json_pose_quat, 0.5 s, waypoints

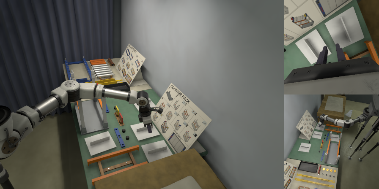R 899 120 128, 24 -8 -97, -29 -96 1, 27. Base. Camera 498 -611 908, 35 76 -55, 92 -38 6
{"arm": {"position": [0.899, 0.120, 0.128], "rotation": [0.024, 0.981, -0.143, 0.125], "gripper": 0.027}, "base": [0.000, 0.000, 0.000]}

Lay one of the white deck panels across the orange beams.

{"arm": {"position": [0.923, 0.037, 0.075], "rotation": [0.008, 0.988, -0.017, 0.155]}}
